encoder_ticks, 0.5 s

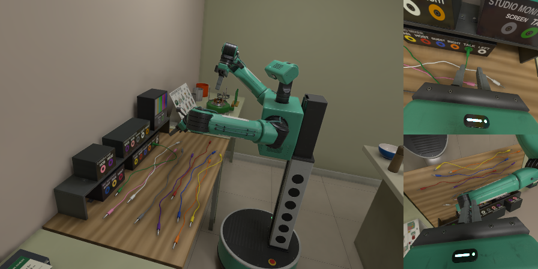R joints 124 14 -72 99 -63 88 -84, 409 92 453, 15 34 -93, 0 94 35, 5. L joints 105 32 -111 113 -131 70 93, 659 108 137, 71 0 -70, 0 -100 0, 28. Torso joints 603. Base. Camera 173 1435 785, 20 -89 -42, -96 -25 8
3457,2211,1224,3173,1337,3047,1093,5,3242,2417,790,3331,562,2842,3106,28,603,0,0,2048

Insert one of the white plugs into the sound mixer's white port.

3458,2211,1224,3173,1337,3047,1093,8,3220,2393,774,3280,557,2644,2934,28,603,0,0,2048
